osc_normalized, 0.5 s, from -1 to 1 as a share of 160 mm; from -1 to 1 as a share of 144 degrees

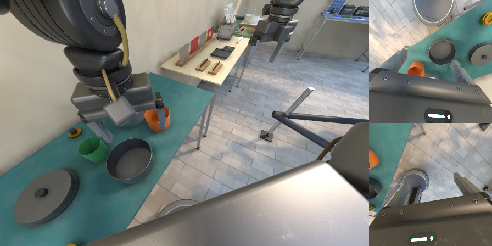R 493 -430 348, 0 0 -100, 0 -100 0, 110. L 315 35 330, 0 0 -100, 0 100 0, 110. Base. Camera 124 -22 558, 61 -18 -77, -29 -96 0

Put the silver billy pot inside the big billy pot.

[0.000, 0.000, 0.000, 0.000, 0.000, 0.000, -1.00, 0.195, 0.038, -0.115, -0.003, 0.001, 0.079, -0.27, 0.001, 0.000, 0.000]
